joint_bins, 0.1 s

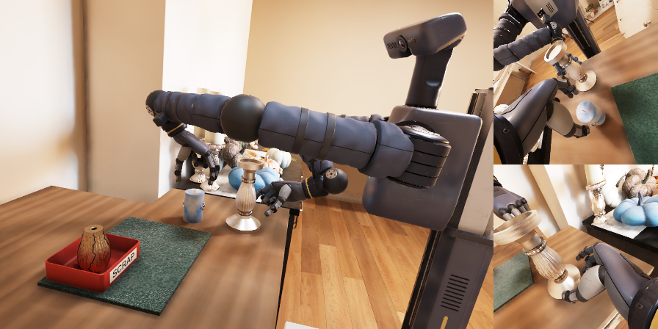R joints 87 -1 -117 127 -160 108 12, 401 91 58, 51 63 -59, 78 -63 -1, 51, tips 15 2 124, 15 92 125, 6 44 74, -10 40 66, -21 39 60. L joints 97 21 -102 47 132 -109 -122, 573 181 124, 0 0 -100, 88 48 0, 72, tips 15 -3 124, 24 -90 125, 6 -91 125, -10 -41 66, -22 -39 60. Torso joints 597. Camera 154 874 397, 35 -90 -26, -91 -39 11

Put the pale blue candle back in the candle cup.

128 128 128 128 128 128 128 136 128 128 128 128 128 128 128 128 128 128 128 128 128 128 128 128 128 128 128 128 128 128 191 128 128 128 128 128 128 128 128 128 128 128 128 128 128 128 128
